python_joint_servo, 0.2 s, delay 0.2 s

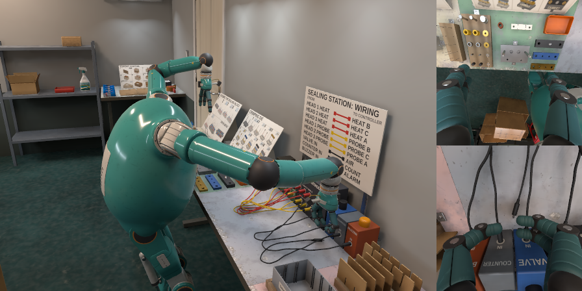R joints 65 75 -58 81 87 -81 -69, 505 -436 65, 0 -1 -100, 2 100 -1, 20, tips 0 -19 129, 12 18 130, -12 18 131. L joints 94 110 -53 124 -58 103 -46, 300 360 337, 0 0 -100, 0 -100 0, 126, tips 0 75 145, 12 -74 147, -12 -74 147. Torso joints 468. Base. Camera -164 -1268 733, 29 89 -34, 95 -31 1
right.servo_j([1.140, 1.315, -1.018, 1.416, 1.525, -1.413, -1.199])
right.gripper.move(0.020)
right.move_thumb(0.000, -0.019, 0.129)
right.move_index(0.012, 0.018, 0.130)
right.move_middle(-0.012, 0.018, 0.131)
left.servo_j([1.642, 1.913, -0.919, 2.165, -1.020, 1.796, -0.810])
left.gripper.move(0.126)
left.move_thumb(0.000, 0.075, 0.145)
left.move_index(0.012, -0.074, 0.147)
left.move_middle(-0.012, -0.074, 0.147)
torso.move(0.468)
base.move(0.000, 0.000, 0.000)

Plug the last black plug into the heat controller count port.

right.servo_j([1.130, 1.320, -1.013, 1.536, 1.509, -1.419, -1.045])
left.servo_j([1.642, 1.913, -0.918, 2.166, -1.020, 1.797, -0.809])
